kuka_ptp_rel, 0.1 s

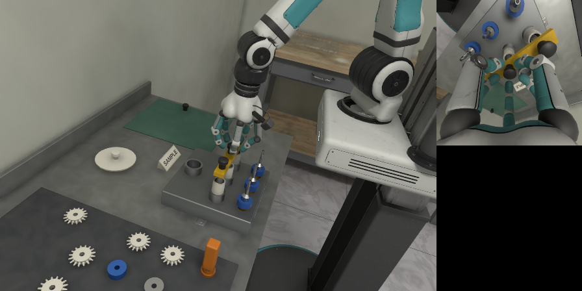R joints -28 7 139 -2 33 36, 370 159 183, 3 -1 -100, 99 -10 3, 39, tips 0 -27 146, 26 -8 147, 16 22 147, -16 22 147, -26 -8 146. Torso joints 734. Base. Camera 274 879 638, 15 -82 -54, -95 -27 15

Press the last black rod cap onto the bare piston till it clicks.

PTP_REL {A1 2.61, A2 -0.86, A3 -0.55, A4 0.19, A5 1.35, A6 -2.79}
GRIP(38.4)
